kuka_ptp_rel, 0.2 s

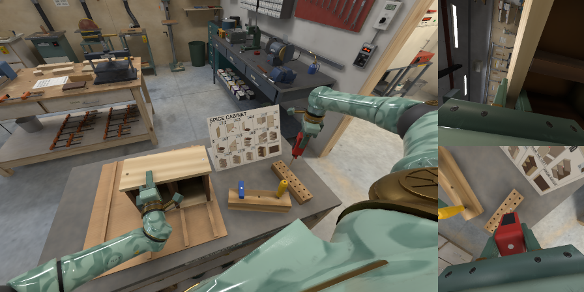R joints 54 78 -71 67 114 -84 -33, 367 -624 1118, 0 0 -100, 72 -70 0, 42. L joints 50 12 -105 79 -21 -88 52, 519 -1 1115, 99 -17 -1, -1 1 -100, 16. Torso joints 587. Base. Head -30 45. Camera 87 -41 1628, 61 -35 -71, -50 -87 0

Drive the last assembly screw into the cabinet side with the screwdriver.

R: GRIP(1.4)
L: GRIP(0.4)
